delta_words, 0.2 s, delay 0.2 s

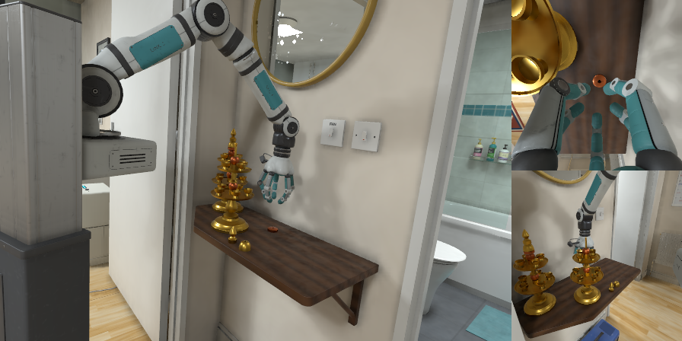R 90 259 1039, -6 100 3, 95 6 -29, 45, tips 0 -30 147, 29 -9 147, 18 25 146, -17 25 146, -29 -9 146. Base. Camera 384, 1 16 99, 100 -9 0

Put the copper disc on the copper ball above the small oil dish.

R right 6 down 79 tipnear 1 ccw 9 tipright 3 open 1i500500500m500500500r500500500l500500500 B500500500
